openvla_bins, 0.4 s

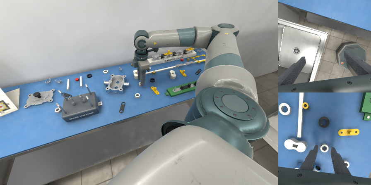R 12 -73 712, 0 65 76, 32 72 -62, 42. L -617 239 89, 0 65 76, 72 -53 45, 128. Base. Head -44 49. Camera 531, 0 -65 -76

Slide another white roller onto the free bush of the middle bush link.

128 134 135 128 128 128 84 128 128 128 128 128 128 255 128 128 128 128 128
